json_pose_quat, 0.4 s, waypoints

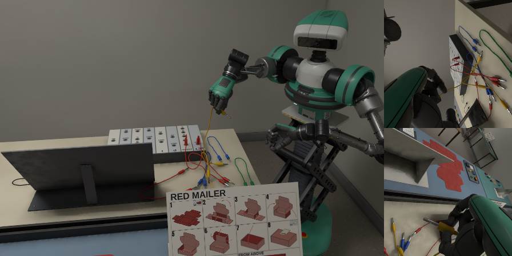R 644 -9 356, 8 -14 -99, 93 37 3, 2, tips 18 34 107, 19 57 109, 6 45 62, -10 43 56, -22 42 51. L 506 127 216, 78 -36 -51, 41 91 0, 18, tips 17 -24 107, 17 -70 108, 6 -44 74, -10 -40 66, -21 -39 59. Base. Camera 1446 847 924, -54 -69 -48, -79 61 0
{"right": {"position": [0.644, -0.009, 0.356], "rotation": [0.074, 0.559, 0.825, -0.035], "gripper": 0.002, "thumb": [0.018, 0.034, 0.107], "index": [0.019, 0.057, 0.109], "middle": [0.006, 0.045, 0.062], "ring": [-0.010, 0.043, 0.056], "little": [-0.022, 0.042, 0.051]}, "left": {"position": [0.506, 0.127, 0.216], "rotation": [0.482, 0.184, 0.850, -0.105], "gripper": 0.018, "thumb": [0.017, -0.024, 0.107], "index": [0.017, -0.070, 0.108], "middle": [0.006, -0.044, 0.074], "ring": [-0.010, -0.040, 0.066], "little": [-0.021, -0.039, 0.059]}, "base": [0.000, 0.000, 0.000]}

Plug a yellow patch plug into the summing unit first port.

{"right": {"position": [0.631, -0.018, 0.386], "rotation": [0.179, 0.464, 0.865, -0.068], "gripper": 0.000, "thumb": [0.019, 0.043, 0.102], "index": [0.020, 0.047, 0.103], "ring": [-0.010, 0.043, 0.055]}, "left": {"position": [0.506, 0.128, 0.215], "rotation": [0.481, 0.189, 0.849, -0.107], "index": [0.016, -0.070, 0.108], "middle": [0.006, -0.044, 0.073], "ring": [-0.010, -0.041, 0.065], "little": [-0.021, -0.039, 0.060]}}
